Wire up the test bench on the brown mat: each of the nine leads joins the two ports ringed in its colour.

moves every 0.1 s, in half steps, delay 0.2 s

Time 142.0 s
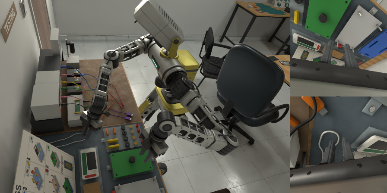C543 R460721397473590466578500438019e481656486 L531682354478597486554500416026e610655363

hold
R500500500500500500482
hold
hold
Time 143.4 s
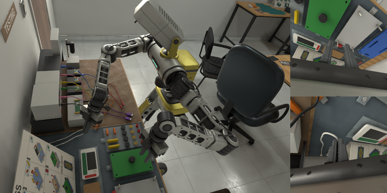C543 R460707398472585456581496442002e476651492 L531682354478597486554500416026e610655363

R500400512458482506500e467494585
R505398514460484504500
R505392518464488501500
R509386522474492501500
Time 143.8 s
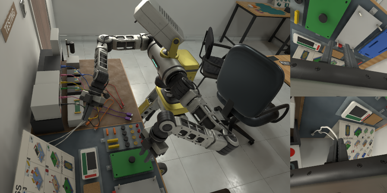C543 R460682401477564427589484457002e467645513 L531682354478597486554500416026e610655363

R511382526484494501500
R515380529492496500500
R517380535
R518384541502502498500
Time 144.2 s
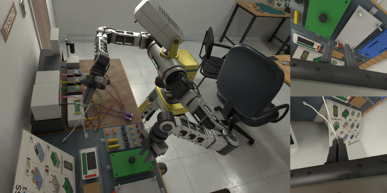C543 R463658406480553418591478464002e465637523 L531682354478597486554500416026e610655363

R518390551504508496500
R517408567508514494500
R515430583514520489500
R512458594517526485500
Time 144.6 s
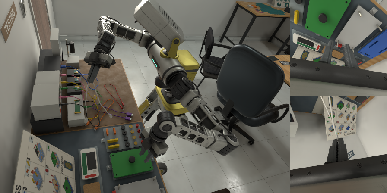C543 R466637416478555419589477460002e466626528 L531682354478597486554500416026e610655363

R510482598517532481500
R510496600517534479500
R508500602517532479500
R508500602515532477500e520480559
